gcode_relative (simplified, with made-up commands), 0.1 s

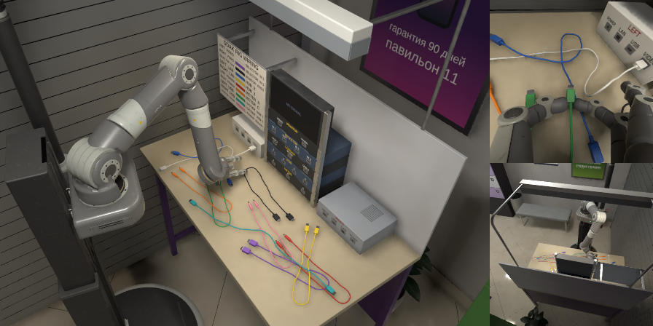R 507 321 23, 27 68 -68, 96 -25 14, 8, tips 0 -18 158, 30 96 175, 0 14 161, -30 111 168. Camera 146 -994 1338, 25 68 -69, 94 -35 0

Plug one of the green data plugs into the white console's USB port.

G91 G1 X1.4 Y1.0 Z6.1 A2.6 B-0.6 C-2.0 S0.0
M100 (thumb) 0.0 -1.0 1.1
M100 (index) 0.0 -1.0 0.0
M100 (middle) 0.0 1.2 1.8
M100 (ring) 0.0 -2.3 1.5
